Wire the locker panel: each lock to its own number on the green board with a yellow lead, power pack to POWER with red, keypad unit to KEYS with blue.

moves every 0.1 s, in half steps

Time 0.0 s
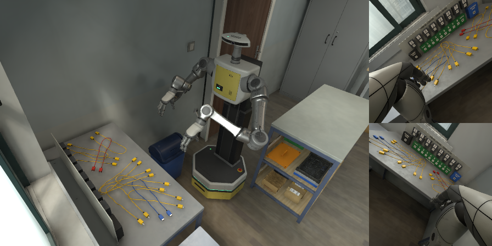C537 R480738597500600500427500432104t509490633i525612635m507613635r489613631e491749677 L519734505500600500573500568104t509510633i525388635m506387635r489387631e618716499

R502498501 L502498501
Ri499500500m500498500
Ri497500500m499479498r500489501
Ri494500500m498453484r499455493
Ri493500499m500443458r499438468
Rm501461455r500449443
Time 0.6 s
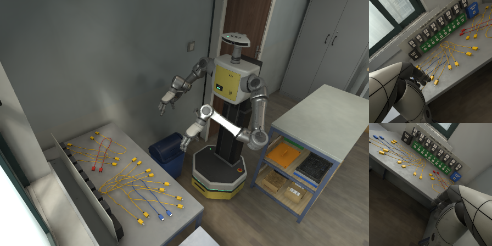C537 R480738597500600500427500432081t509490633i519612635m505562615r488565621e491749676 L519734505500600500573500568104t509510633i525388635m506387635r489387631e618716499

Rm502485469r500478451
Rr501496479
Rm500499493r501500494
Rr501501497
Rm500500497
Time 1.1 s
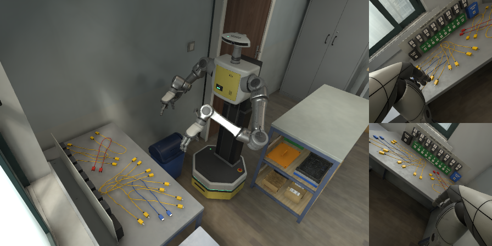C537 R480738597500600500427500432073t509490633i517612634m506547581r489543573e491749676 L519734505500600500573500568104t509510633i525388635m506387635r489387631e618716499

hold
Li499500500m500504500
Li497500500m499525496r499517501
Li494500500m499554477r499546491
Li493500500m500555459r500565460
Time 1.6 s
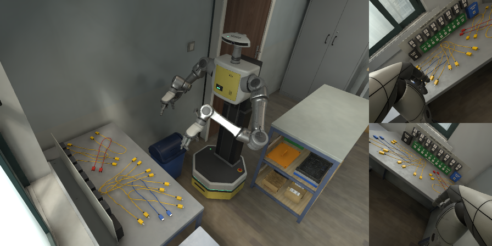C537 R480738597500600500427500432073t509490633i517612634m507547580r489544571e491749677 L519734505500600500573500568084t509510633i520388635m506432621r488424626e618716499

Lm501532455r501547444
L501498503m501511474r502518455
Lm501503490
Lm500501494r500500494
Lr500500498
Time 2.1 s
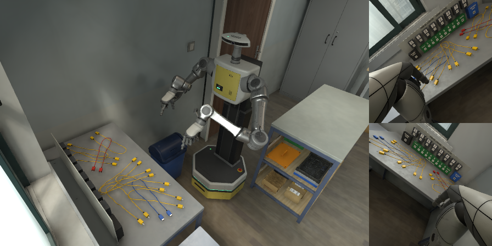C537 R480738597500600500427500432073t509490633i517612634m507547580r489544571e491749677 L519734505500600500573500568073t509510633i517389635m507453582r489457572e618716499

hold
hold
R501492503e500492500 L502490501e498492499
R501480503e500480500 L502478501e498480499
R501466503e500466500 L502466501e499468502
R502454501e499458497 L503456503e497460501
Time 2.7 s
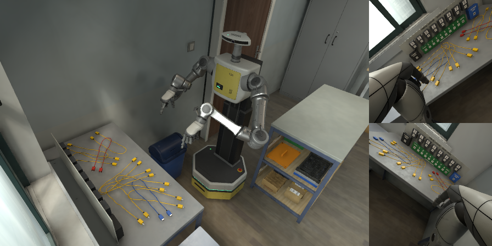C537 R480735597500600500427500432073t509490633i517612634m507547580r489544571e491745677 L519730505500600500573500568073t509510633i517389635m506453580r489457571e618712499

R502444501e495452491 L503446503e496452499
R502446501e494452493 L501446503e496452499
R502452501e494454498 L500450500e496454499
R501458503e500458500 L502456501e497458501
R501458503e502460501 L502456501e497458501
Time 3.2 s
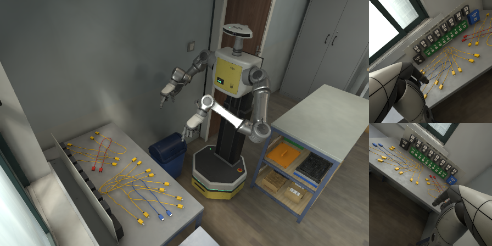C537 R480722597500600500427500432073t509490633i517612634m507547580r489544571e490733675 L519717505500600500573500568073t509510633i517389635m506453580r489457571e618700499

R503456503e503458499 L501456503e497458501
R504456501e500456500 L501454503e497456501
R502454501e496454499 L502454501e498456499
R502454501e498456499 L502454501e498458499
R501454503e501456498 L502454501e497456501
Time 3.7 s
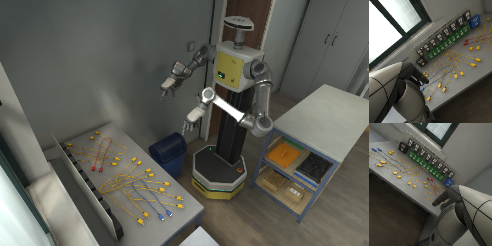C537 R480710597500600500427500432073t509490633i517612634m507547580r489544571e490721675 L519706505500600500573500568073t509510633i517389635m506453580r489457571e617688499

R501454503e500456500 L501454503e497456501
R501456503e500456500 L503456503e498456499
R502458501e500458500 L503458503e500458500
R502464501e503460503 L502462501e499462502
R502474501e505466509 L502472501e501470503
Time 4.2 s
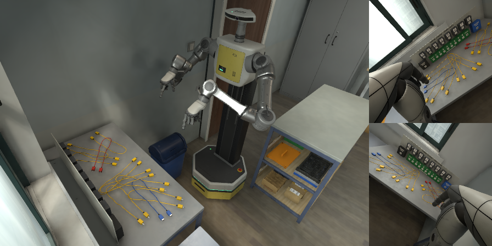C537 R480699597500600500427500432073t509490633i517612634m507547580r489544571e491710676 L519695505500600500573500568073t509510633i517389635m506453580r489457571e618677499

hold
hold
hold
R502494501
hold
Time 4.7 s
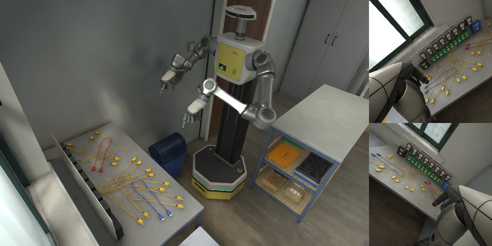C537 R480698597500600500427500432073t509490633i517612634m507547580r489544571e491708677 L519694505500600500573500568073t509510633i517389635m506453580r489457571e618675499

hold
hold
hold
hold
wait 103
R502502501t500502501i499498501 L506500502t500498501i499501500
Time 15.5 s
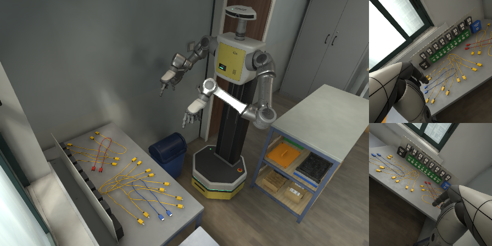C537 R480698597500600500427500432073t509490633i517612634m507547580r489544571e491708677 L519694505500600500573500568073t509510633i517389635m506453580r489457571e618675499

R506522496495502496500t501506501i500491502 L522516504500496500500t501494501i500504501
R510546491490506492500t501509500i500487501 L542534508501494503500t502491500i500506500
R516572487487510490500t501510500i500487500 L564552513503490503500t502490500i500507499
R520588482484512487500i500490499 L580564515503488503500t501494499i500507499
R523596481482512486500i500491500 L587570515503488503500t501495499i500508499
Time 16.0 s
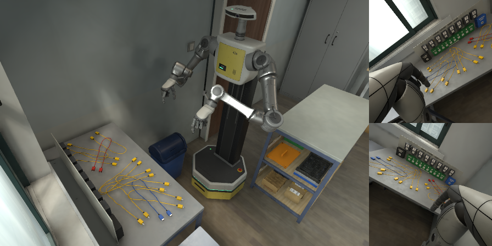C537 R484714592509599490422501438052t511503635i516594635m507547580r489544571e502716683 L533706508498600502568500573055t511498634i516402635m506453580r489457571e631683502

R521592480481512488500t501502498i500490500 L584572516503488503500t501493500i500509500
R517576485485510490500t501505500i500490500 L584572516504486501500t502491500i500510500e591530530
R511556489488508493500t501508500i500490500 L584572516504488501500t502490500i500510500
R506530496493504497500t502510500i500490500 L583570514501488503500t502490500i500510500
Rt502511500i500496500 L584570516501486503500t502489500i500510500
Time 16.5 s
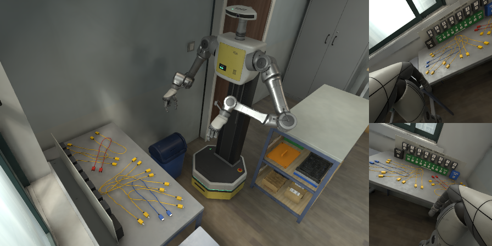C537 R487729589515597479418500443034t512512634i516578635m507547580r489544571e517722690 L555725511494600504559500581032t513484634i517418635m506453580r489457571e656691511

Rt502510500i500496500 L588566518503486503500t502491500i500506500
Rt502509500i500496500 L591562519503486503500t501493500i500504500e597502549
Rt502508500 L594558518501486503500t500498500
Rt500502500i500495499 L597554517503486503500t500492499i501513498m500500499r500500499
Rt501517496i502479494m500500497r500500498 L598550518503484503500t500501500i500501500m501500500r499500500
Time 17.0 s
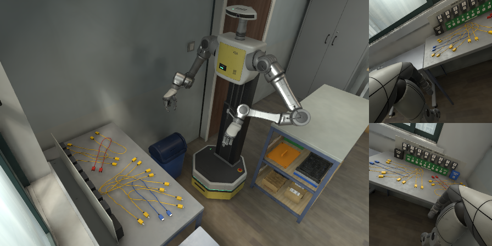C537 R487729589515597479418500443020t514524634i517574635m507547580r489544571e518722690 L577739515491599505549500587019t514475634i517426635m506453580r489457571e683692525

Rt500500501i499500500m500501500r500499500 L600546520502484505500t500499500i499500500m500500501r500500501e594474561
Rt500500501i499507502m500500501 L600544520500484504500t500492499i500507499m499500500r500500499e589468562
Rr500500501 L600544519500484504500t502475493i503525492m500500497r500500497
L600544519503484503500t500501501i500497501m501500500r501500500
L596540519503486503500m500500501r500500501
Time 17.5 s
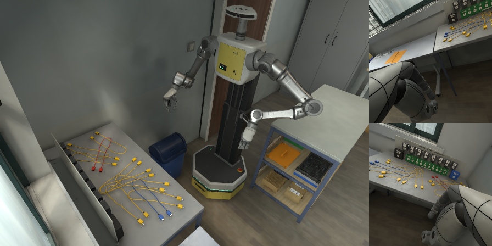C537 R487729589515597479418500443017t515527634i516574635m507547580r489543571e518722690 L605752520485599506535500594004t516464633i517435634m507453579r490457570e706683543

L579532517501488503500i498485504r500500502e553468556
L557524514499490502500e536478540
R499500502 L529514507
L509504504
hold
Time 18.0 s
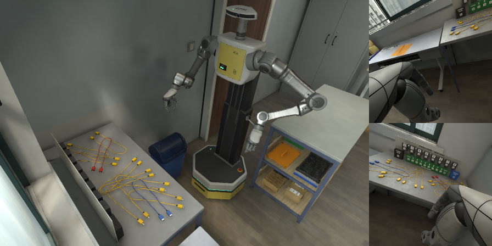C537 R487729589514597479418500443017t515527634i516574635m507547580r489544571e518722690 L616757522484599505530500595017t515473634i516426636m507453580r489457572e714678552

hold
hold
hold
L500498504
R500498504 L500496504
hold
